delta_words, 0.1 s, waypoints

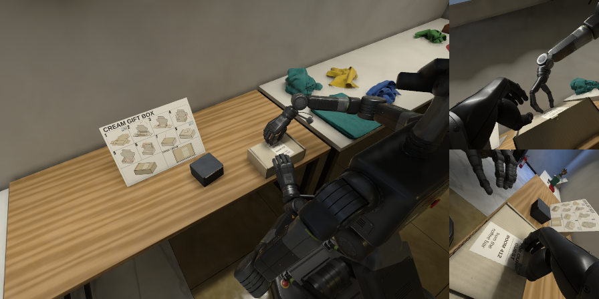R 212 851 872, -7 100 7, -86 -2 -50, 34, tips 14 23 124, 21 72 125, 4 73 126, -12 73 121, -28 75 109. L 222 813 700, -5 39 92, 13 92 -38, 27, tips 15 -25 124, 21 -68 125, 4 -67 125, -12 -68 122, -27 -70 109. Base. Camera 943, -3 72 69, 100 4 0

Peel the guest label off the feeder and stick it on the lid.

R right 1 down 5 tipnear 1 open 4t501496501i500499501l500500500 L left 61 up 1 near 42 tipnear 8 cw 5 tipleft 3 close 1t500500500i499500500m500500500r500500500l499501500 B500499500
